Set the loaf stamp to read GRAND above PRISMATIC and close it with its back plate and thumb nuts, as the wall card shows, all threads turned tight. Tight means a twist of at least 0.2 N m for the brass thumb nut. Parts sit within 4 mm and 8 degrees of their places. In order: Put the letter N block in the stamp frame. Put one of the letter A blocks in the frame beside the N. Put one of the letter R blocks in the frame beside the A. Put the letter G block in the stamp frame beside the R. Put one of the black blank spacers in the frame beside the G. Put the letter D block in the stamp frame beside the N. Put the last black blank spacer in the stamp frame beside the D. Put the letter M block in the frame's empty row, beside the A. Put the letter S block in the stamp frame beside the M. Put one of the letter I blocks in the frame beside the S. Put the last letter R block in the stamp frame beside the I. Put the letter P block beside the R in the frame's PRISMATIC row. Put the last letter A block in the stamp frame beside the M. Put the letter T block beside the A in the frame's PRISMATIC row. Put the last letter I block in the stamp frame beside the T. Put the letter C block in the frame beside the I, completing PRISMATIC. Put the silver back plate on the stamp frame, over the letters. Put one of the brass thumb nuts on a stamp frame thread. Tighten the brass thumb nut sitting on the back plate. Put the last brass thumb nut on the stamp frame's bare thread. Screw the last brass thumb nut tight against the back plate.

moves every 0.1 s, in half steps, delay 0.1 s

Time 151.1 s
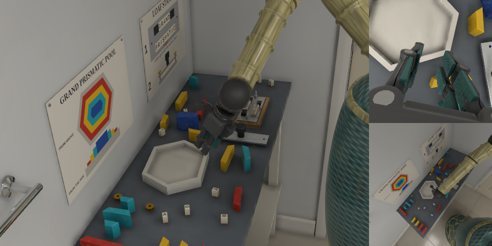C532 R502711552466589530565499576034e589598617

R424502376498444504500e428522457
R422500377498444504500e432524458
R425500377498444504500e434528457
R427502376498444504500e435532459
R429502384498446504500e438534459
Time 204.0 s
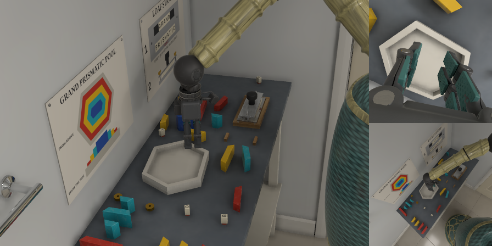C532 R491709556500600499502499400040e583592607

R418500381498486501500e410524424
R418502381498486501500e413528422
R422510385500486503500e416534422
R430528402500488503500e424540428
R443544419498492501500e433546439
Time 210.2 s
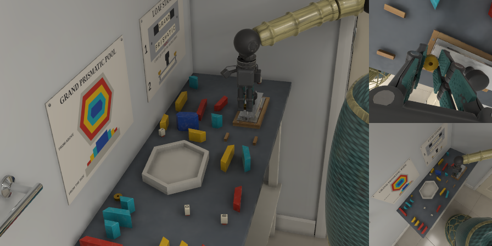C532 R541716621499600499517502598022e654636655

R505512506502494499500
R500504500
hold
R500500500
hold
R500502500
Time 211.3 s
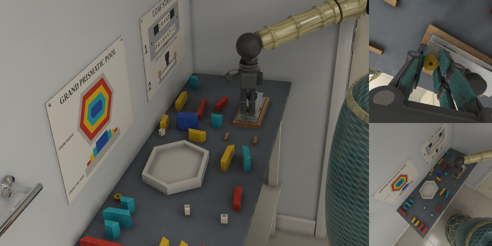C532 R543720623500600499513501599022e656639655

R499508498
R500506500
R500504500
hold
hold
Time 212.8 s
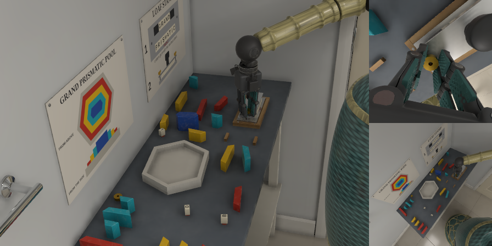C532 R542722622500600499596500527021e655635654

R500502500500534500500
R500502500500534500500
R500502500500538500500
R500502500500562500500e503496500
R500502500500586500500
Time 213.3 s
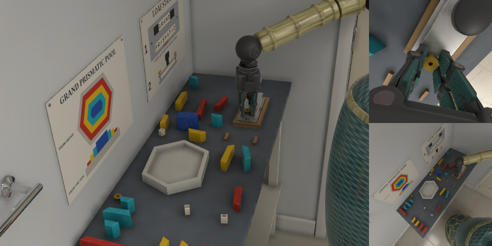C532 R542722622500600499600500491021e655634654

R500502500500598500500e500488497
R500502500500602500500
R500502500500602500500e499486496
R502502499500602500500
R502502499500600500500e499486496
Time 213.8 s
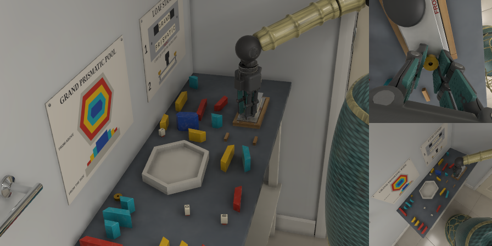C532 R542722623500600499552499415021e654630653

R502502499500600500500
R500502500500602500500e498484494
R500502500500602500500
R502502499500602500500e496482493
R502502499500600500500
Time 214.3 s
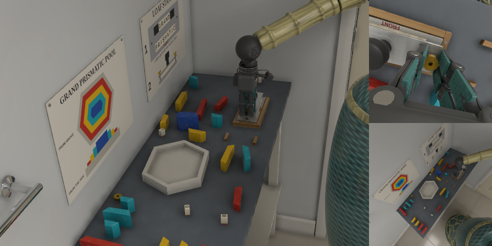C532 R542722623500600499460499408021e653625651

R502502499500600500500e493480492
R502502499500602500500e493482492
R500502500500602500500
R500502500500600500500e491476489
R499502498500600500500e492480491
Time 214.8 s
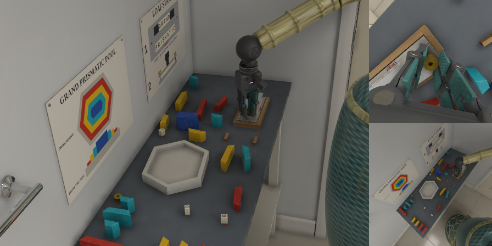C532 R542722623500600499402499481021e651619649

R499502498500602500500
R499502498500604500500e488472486
R499502498500598500500
R500502500500578500500e491480489
R500502500500554500500
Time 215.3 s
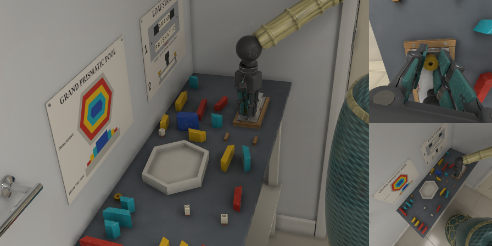C532 R542722623500600499426500567021e649612645

R500502500500526500500
hold
hold
R499502498500500500510
hold
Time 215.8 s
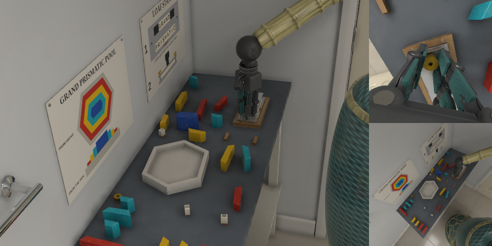C532 R542722623500600499439500579021e648610644

hold
hold
R500500500500490500500
R500500500500468500500e504514507
R499500498500442500500
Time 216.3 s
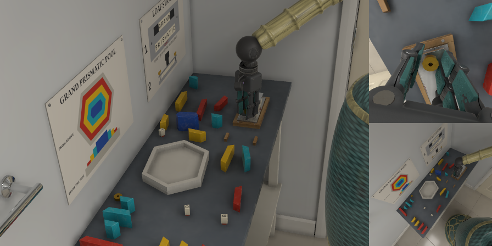C532 R542722623500600499434500575032e648610644

R500500500500418500500e509526513
R500498500500402500500e513532515
R499500498500396500500e510532515
R499500498500396500500
R500500500500396500500e508526512
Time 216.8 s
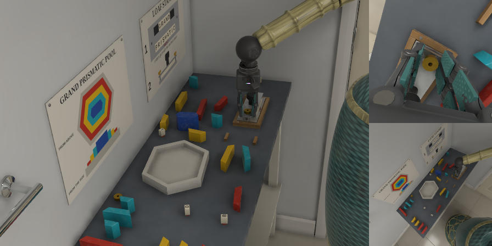C532 R542722623500600499400500501032e651617648

R500498500500396500500e508528512
R502500499500396500500e506526510
R500500500500396500500
R499500498500396500500e505522509
R499500498500396500500
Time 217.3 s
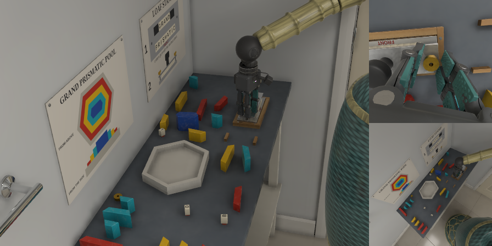C532 R542722623500600499444499417032e653623650

R500500500500396500500e507522508
R499500498500396500500
R500500497500396500500e504522507
R499498498501398502500
R500500500500400500500e505516506
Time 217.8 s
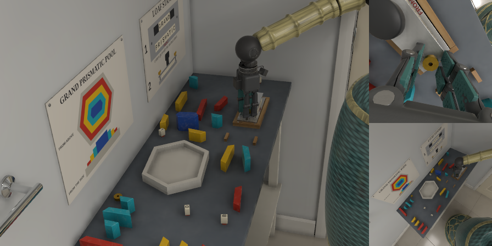C532 R542722622500600499539499408032e654629652

R500500500500400500500
R500500500500400500500e505518506
R500500497500400500500
R500500497500400500500e502518506
R499498498500400500500
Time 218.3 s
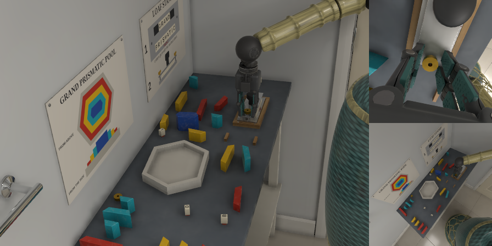C532 R543722622500600499598500478032e655633654

R500500500500400500500e504516505
R500500500500400500500
R500500500500402500500e504516505
R499498498500402500500
R499500498500400500500e504514505
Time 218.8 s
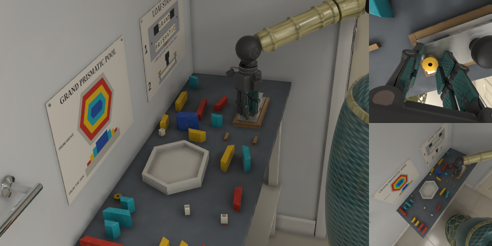C532 R543722623500600499575500566032e655637655

R499500498500400500500
R500500500500408500500e503512503
R500500500500424500500
R500500500500446500481
R499498498500472500500
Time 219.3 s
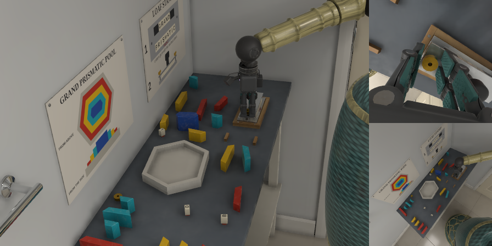C532 R543722623500600499502501600032e656640656

hold
hold
R499500498500510500500
R499500498500532500500e504504502
R500500500500558500500
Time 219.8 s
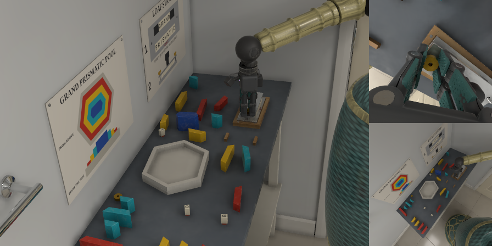C532 R542722623500600499501501600021e656640656

R502500499500580500500
R500500497500594500500e502492499
R500500497500600500500
R500500500500600500500e500488497
R500500500500600500500
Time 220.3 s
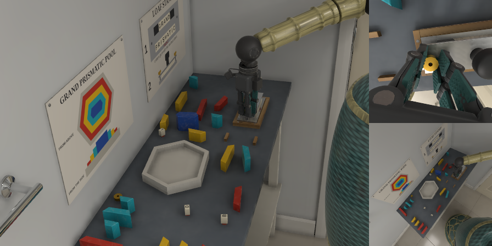C532 R542722623500600499573501568021e655638655

R500500500500600500500e500488497
R500500500500600500500
R500500500500600500500e496486495
R500500500500600500500e496488495
R500500500500600500500e496488495
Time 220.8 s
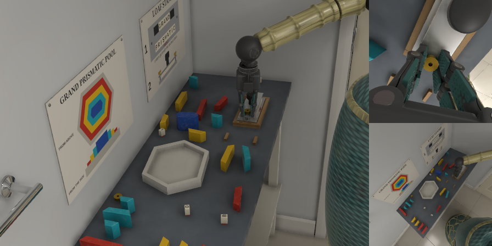C532 R542722623500600499598500480021e655634654

R500500500500600500500e496488495
R500500500500600500500
R500500500500598500500e495484494
R500500500500600500500e496488495
R500500500500602500500
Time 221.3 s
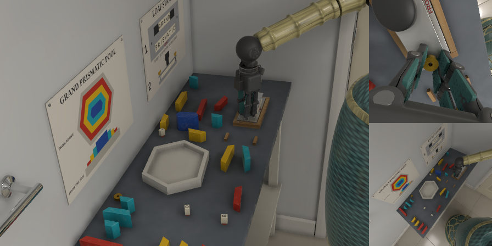C532 R542722623499600499541499409021e654630653

R500500500500604500500e495482494
R500500500500604500500
R500500500499604498500e493482492
R500500500499606498500e495484494
R500500500500606500500
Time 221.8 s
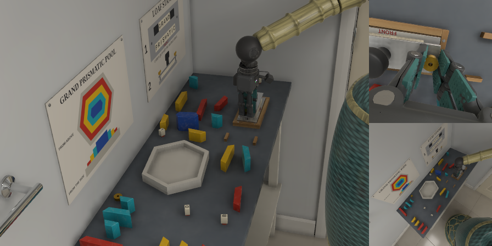C532 R542722623500600499447499415021e653625651

R500500500500604500500e491476489
R500500500500604500500e495480491
R500500500500604500500e494478490
R500500500500604500500e491476489
R499500498500604500500e490474488
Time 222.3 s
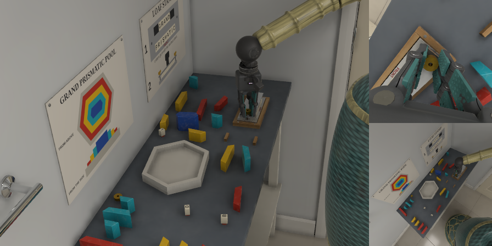C532 R542722623500600499400500499021e651619648

R499500498500604500500e488472486
R500500500500598500500
R500500500500578500500e490478488
R499500498500554500500
R500500500500526500500
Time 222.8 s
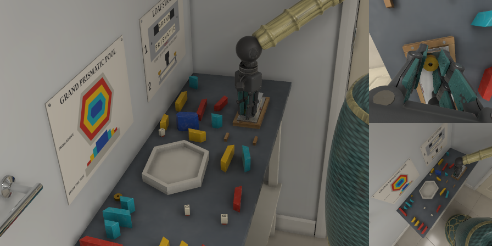C532 R542722623500600499433500574021e649611645

R500500500500508500500
hold
hold
R500500500500500500511
hold
